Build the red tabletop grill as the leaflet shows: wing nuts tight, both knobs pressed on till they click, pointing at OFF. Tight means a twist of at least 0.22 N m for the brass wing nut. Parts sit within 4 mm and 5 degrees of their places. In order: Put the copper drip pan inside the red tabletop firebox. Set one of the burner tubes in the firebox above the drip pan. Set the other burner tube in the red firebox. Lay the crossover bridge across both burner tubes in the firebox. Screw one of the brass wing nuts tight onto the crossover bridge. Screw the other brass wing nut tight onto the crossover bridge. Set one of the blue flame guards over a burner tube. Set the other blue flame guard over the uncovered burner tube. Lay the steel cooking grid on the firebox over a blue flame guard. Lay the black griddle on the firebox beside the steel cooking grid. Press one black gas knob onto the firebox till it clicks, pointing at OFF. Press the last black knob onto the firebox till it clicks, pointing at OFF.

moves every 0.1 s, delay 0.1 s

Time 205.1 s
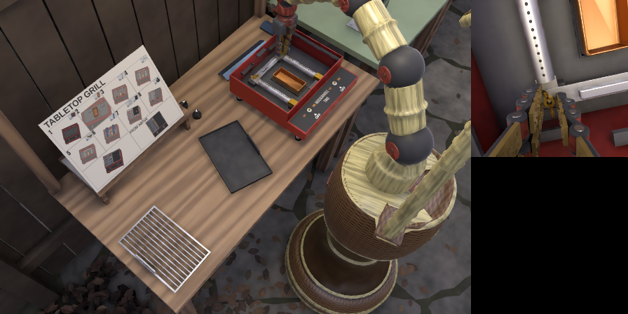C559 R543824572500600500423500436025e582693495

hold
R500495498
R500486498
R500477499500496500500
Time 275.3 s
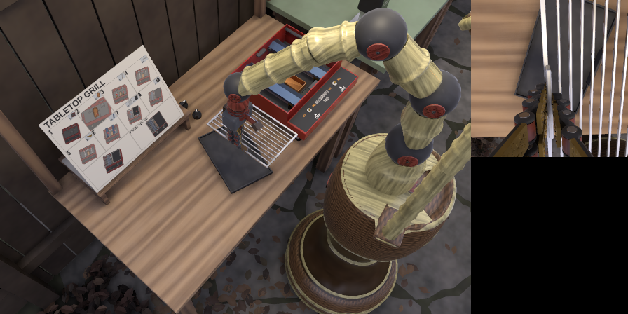C559 R502799452499600501564500577006e578660430

R537496546
R536496546502501498500
R537497545
R537497545
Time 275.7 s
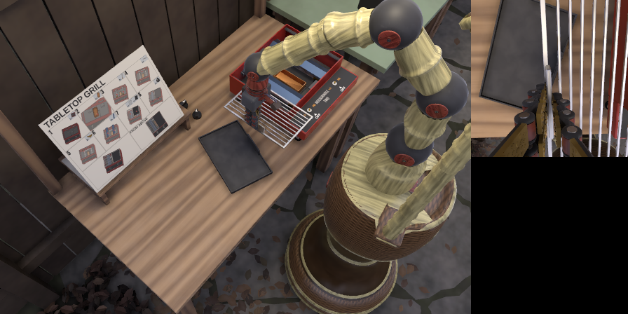C559 R514799468500600501564499577006e584659434

R537497546
R537497546
R537497546
R537497546
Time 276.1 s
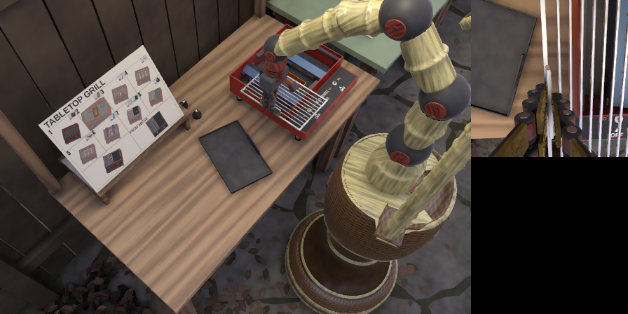C559 R529799486500600501564500577006e590658439

R535496544503500498500
R530496537
R522497527
R512497515
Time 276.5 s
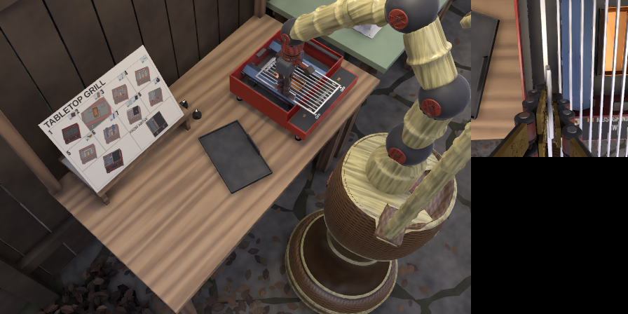C559 R543799503500600502564498577006e595658445

hold
hold
hold
hold
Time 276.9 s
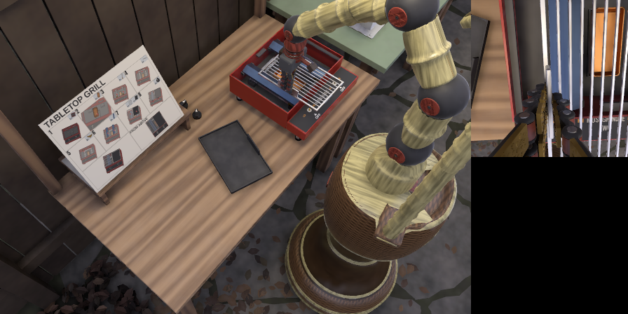C559 R544799504501600503564497577006e595658446

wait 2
R500497499
R499498499
R500497499502500499500
hold
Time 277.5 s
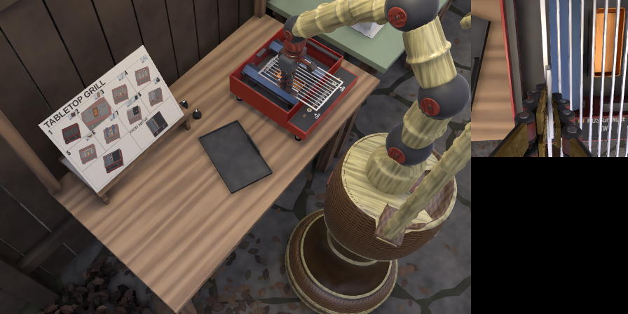C559 R544799504501600502564498577006e595658446

hold
R501497499
R498498500
R492498501500500498500
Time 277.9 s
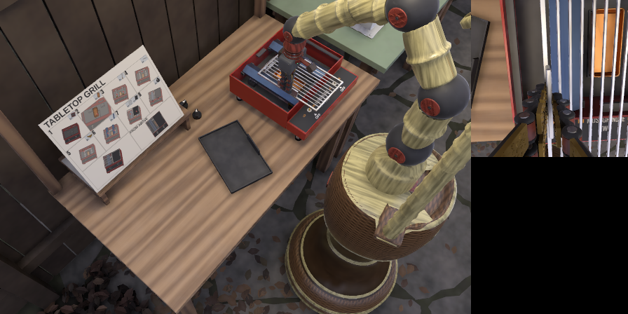C559 R544799504501600503564497577006e595658446

R483498503
R471499505500500498500
R464500506500500498500
R461500507500500498500
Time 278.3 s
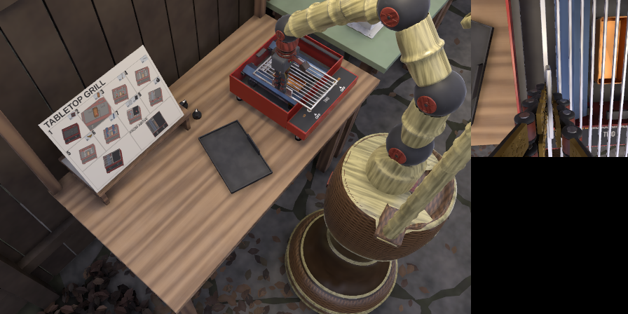C559 R537799506503600502564497576006e590660449

R465499506500500499500
R473499504
R484498502500500500500
R492497501
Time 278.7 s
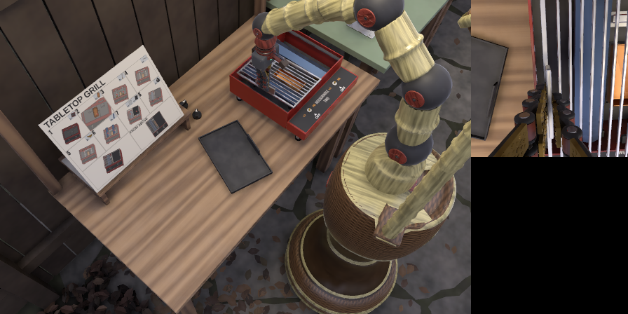C559 R521801509505600500565497576006e579666454

R497499501
R499505500
R500509500
R499507501
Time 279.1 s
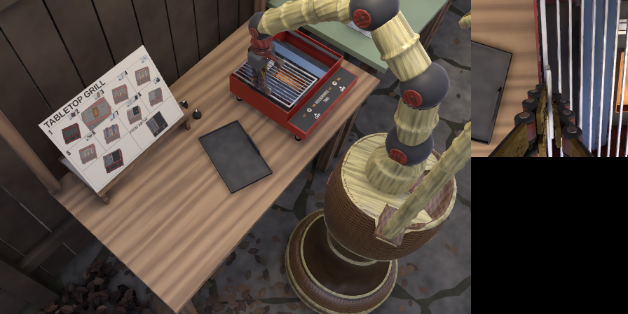C559 R520803509505600500564497576006e578667456

R498502502
R499499501
R500499500502500500500
R501501499503500501500
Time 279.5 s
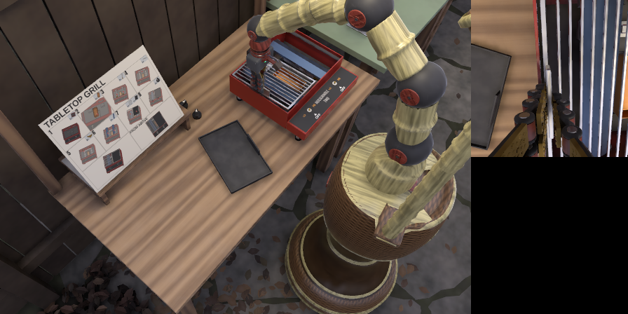C559 R519805510505600499564497576006e577668457

R501504498503500502500
R500506497503500501500
R500504497502500500500
R500500498
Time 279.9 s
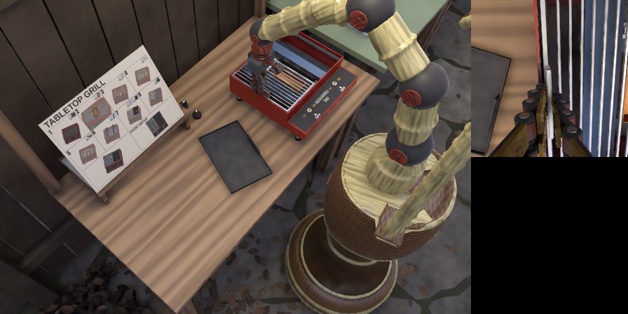C559 R519808509502600503565497576006e577669456

hold
hold
R501499499500500500514
hold
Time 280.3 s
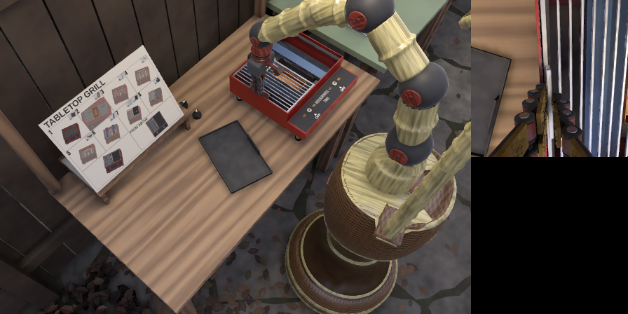C559 R519808509502600503565497576006e577669456

hold
hold
hold
hold
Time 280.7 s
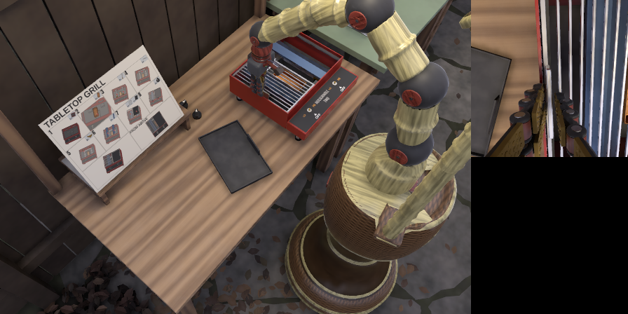C559 R519808509502600503565497576019e577669456

hold
hold
R501493499
R501481499499500501500
R501470499498500502500
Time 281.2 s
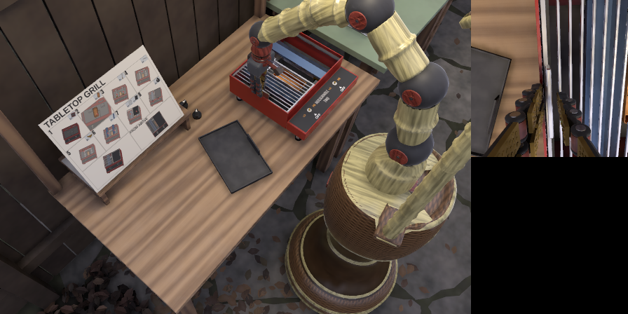C559 R519808509502600503565497576020e577669456

R502468499
R501476499498500501500
R500487500
hold
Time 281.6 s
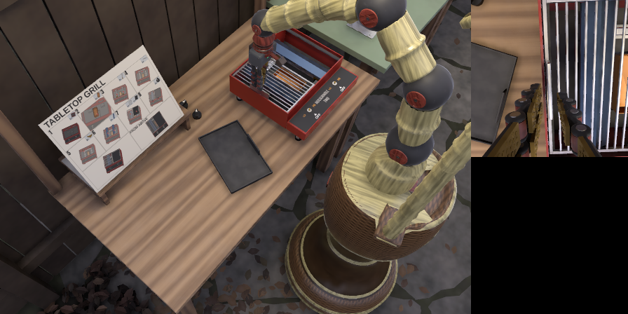C559 R519796509500600500564500576020e582664453

hold
hold
R501498483500503500512
R499499465500507500500
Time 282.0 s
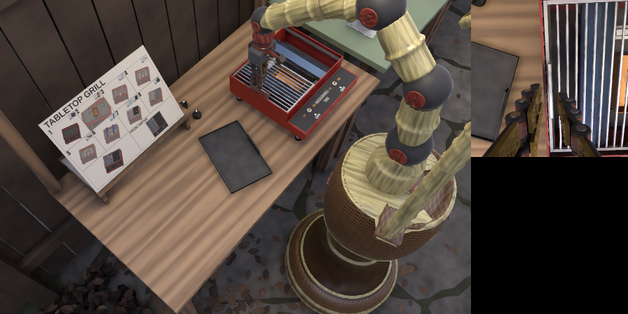C559 R518796509500600500565500576020e582664452

R498502450501509500500
R497506446501510500500
R497517448500511500500
R497529454499511500500
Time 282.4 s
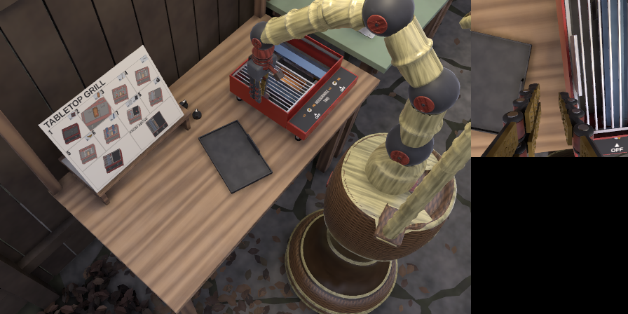C559 R518798492500600501573499569027e583661444

R498539460499511500500
R498542463499511501500
R499543465499511501500
R500542468499509501500
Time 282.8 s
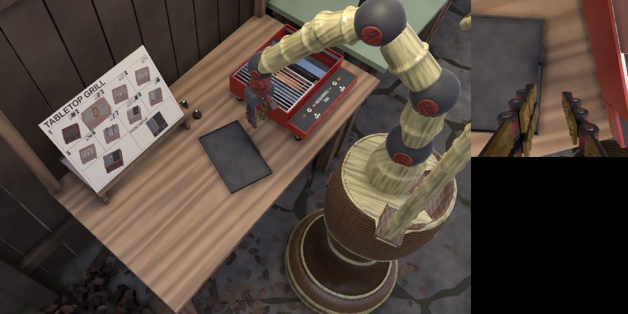C559 R516812475501600501583499556032e578665441

R500538479499506501500
R500531491
R501518499
hold
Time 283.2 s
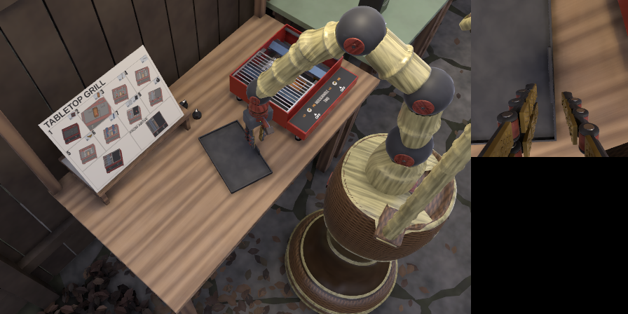C559 R515829465500600500588500548032e568673442

R502499500
R502498500500500500500
R501499500
hold
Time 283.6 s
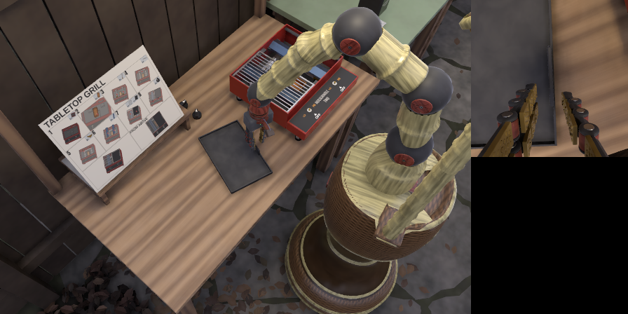C559 R516830465500600500588500548032e568672442

hold
hold
hold
R502498501
hold
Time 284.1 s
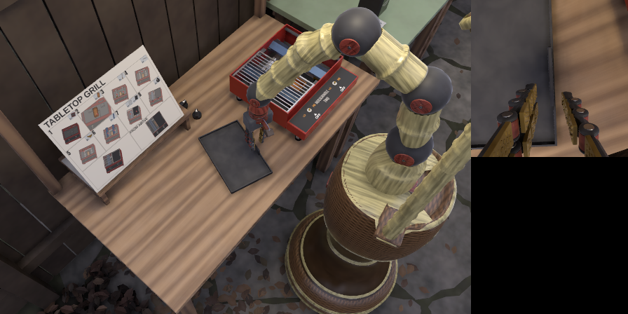C559 R516830465500600500588500548032e568673442

hold
hold
R498506509
R495513517
R496519516
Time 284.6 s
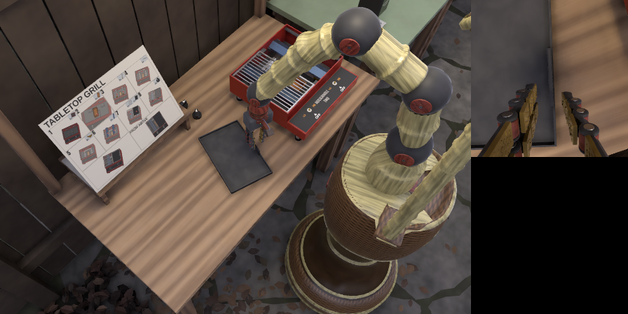C559 R515830466500600500588500548032e567673443

R498519509
R501520502
R501518500
R501511499
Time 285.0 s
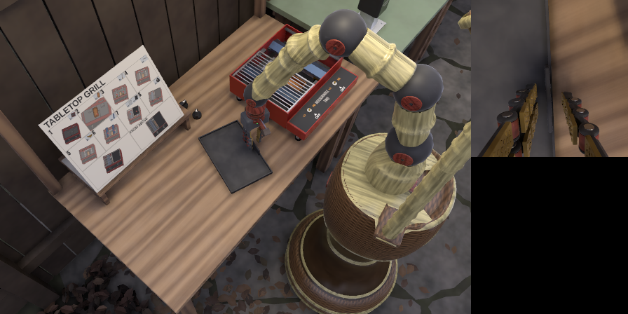C559 R514839471500600500588500548032e562679447

hold
hold
hold
hold
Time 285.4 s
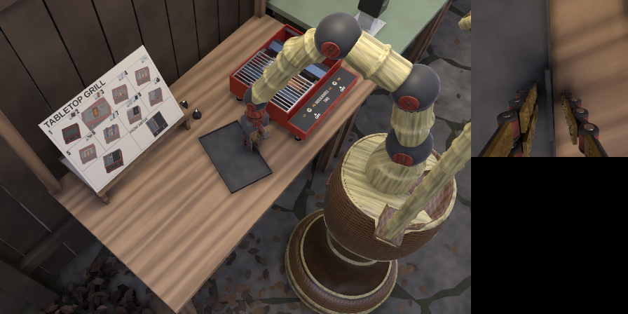C559 R514842471500600500588500548032e560681448

R501499501500499500468
hold
hold
hold
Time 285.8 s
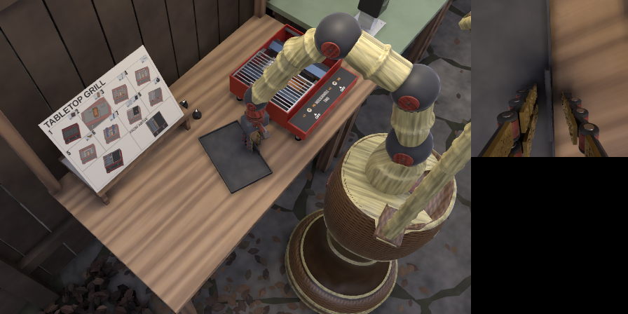C559 R514842471500600500587500549032e560682448

hold
hold
hold
hold
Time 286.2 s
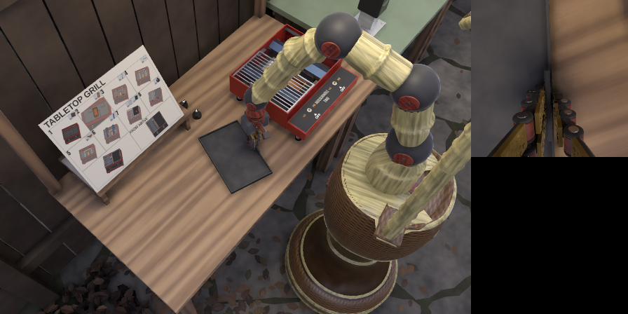C559 R514842471500600500587500549009e560682448

hold
hold
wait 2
R501483500
R501467500
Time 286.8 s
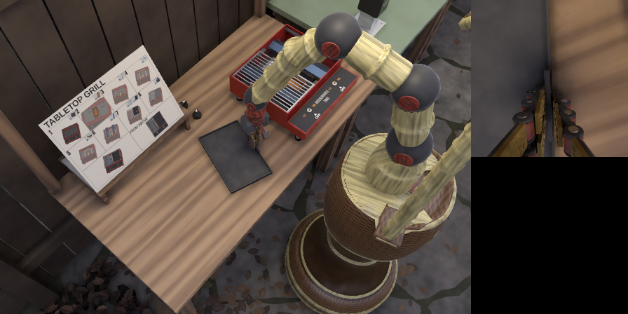C559 R514842471500600500587500549008e561681448

R501453500
R501445500
R500442501
R501443502
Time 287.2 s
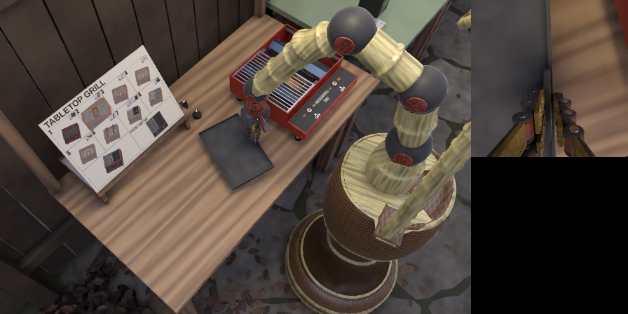C559 R514824471502600501587498549009e571669442

R504446505
R507447509
R513450516499500502500
R520454523499498502500
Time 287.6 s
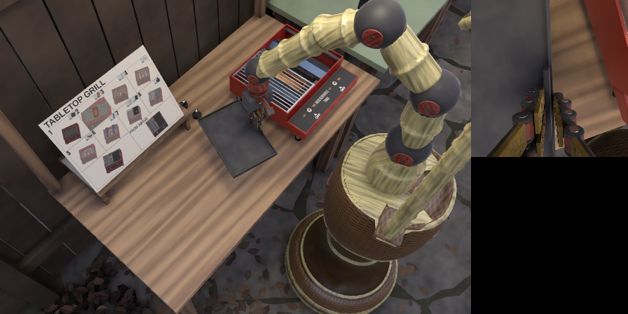C559 R516805473502600501587498549009e583660438

R527462532499496502500
R532471537499495502500
R535480541499495502500
R537486543499495502500
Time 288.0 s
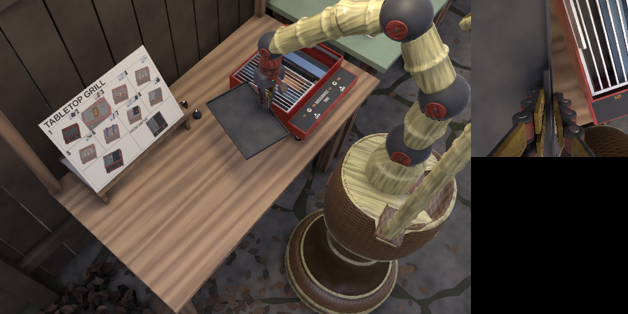C559 R527792485501600500584499555009e593656438

R538489544499495502500
R538490543500495502500
R538490543500495502500
R538490543500495502500
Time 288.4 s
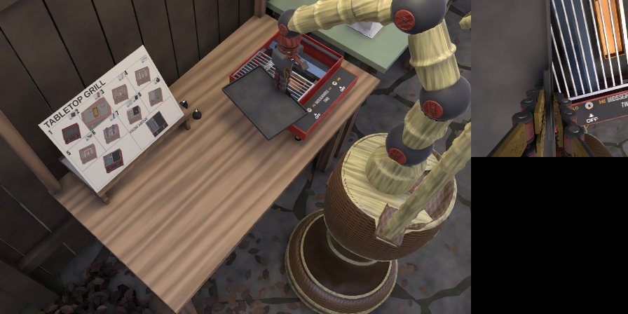C559 R542789502500600499579501561009e599655443

R538490543500495502500
R538492543500495501500
R538494543499495501500
R538498542499495501500
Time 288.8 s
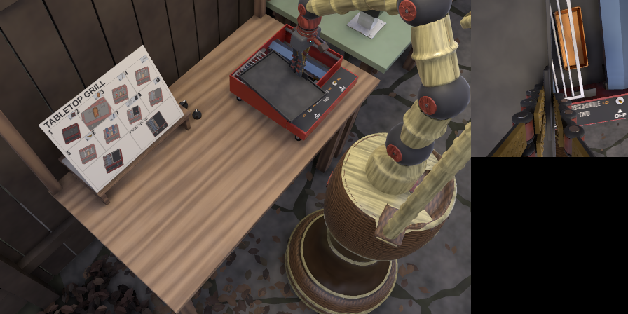C559 R555787518499600499575502566010e602656448

R538502542500495502500
R538506541500496502500
R537508541499496502500
R535511539499495501500
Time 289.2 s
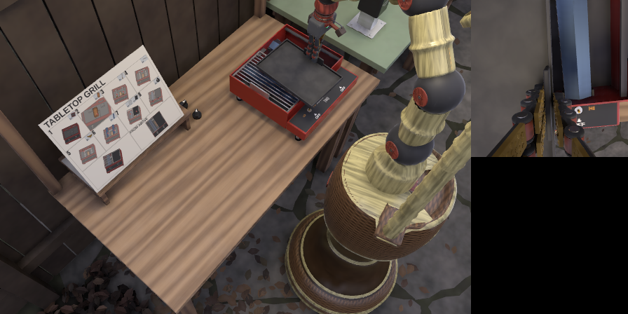C559 R570790535498600498570503572010e604659458

R531510534500495501500
R525507526500497501500
R515501514
hold
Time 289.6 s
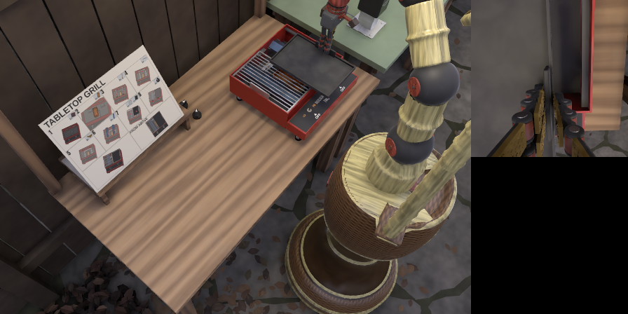C559 R582795549498600497565503576010e607664469

hold
hold
R500496499498499502500
R501496500
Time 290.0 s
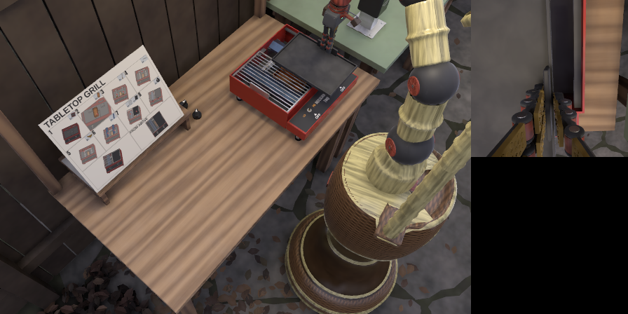C559 R583795550498600498565502576010e607664470

R501496500498500502500
hold
R499496501
R497497506498500501500
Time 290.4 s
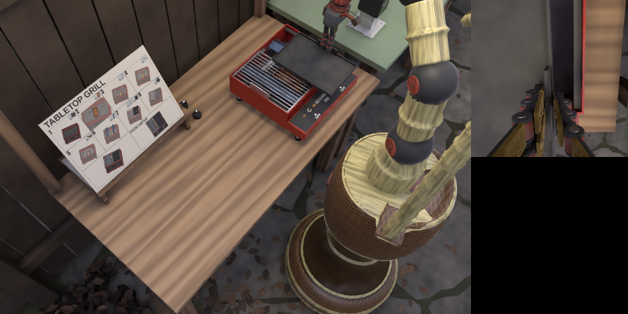C559 R584796551498600497565504576010e607665470

R493498516
R489500527497500500500
R486501534
R485502537498500500500
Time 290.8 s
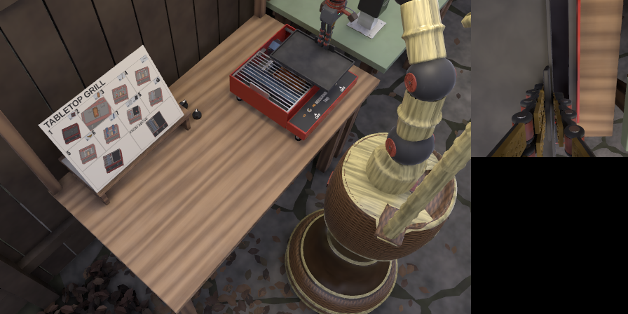C559 R580796559499600495565505576010e604671480

R487500533499500500500
R491498524499500500500
R494497515
R497496507499500501500
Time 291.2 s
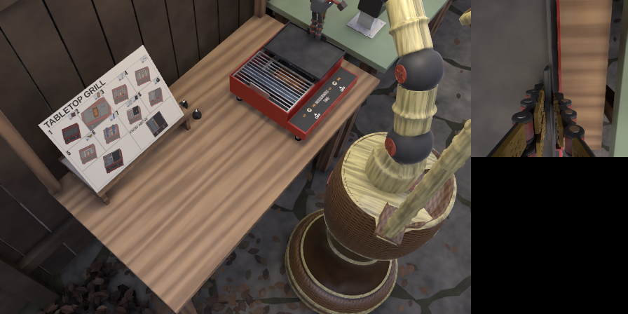C559 R575798572501600494565504576010e601677488

R499499502
R500505500
R499508499
R498505500
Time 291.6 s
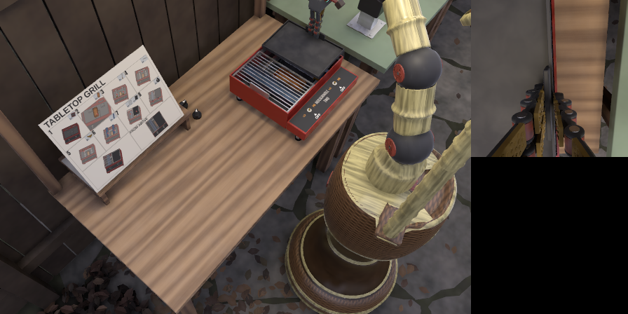C559 R574800574501600494565504576010e600679490

R498501501
R498498500
R499499499499500502500
R500501498500500504500
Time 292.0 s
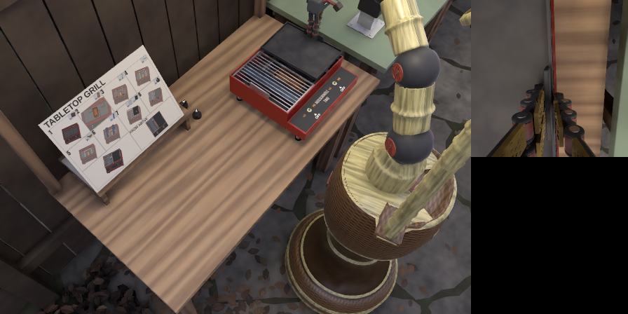C559 R573803574501600494565504576010e600680491

R502503497501500504500
R503504497501500503500
R502505498
R501506499
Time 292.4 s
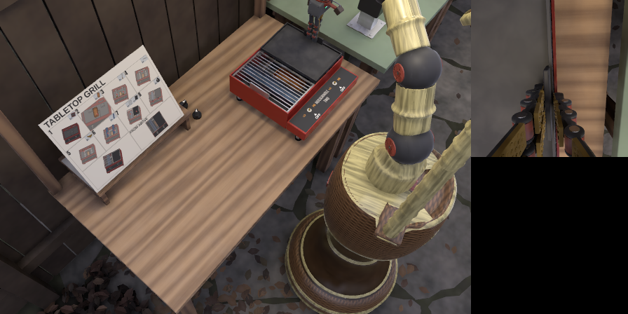C559 R574806574498600497565503576010e600680491

R501505500
hold
hold
hold
